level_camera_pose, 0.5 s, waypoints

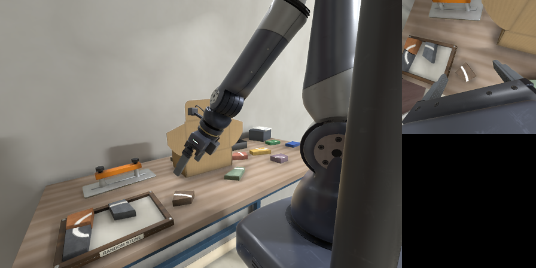R -48 207 532, -50 83 25, 45 0 89, 110. Base. Camera 322, -1 21 98, 100 5 0
R488552383450583525545500589110 B500500500

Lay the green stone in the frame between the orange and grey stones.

R528557404449583523540500592110
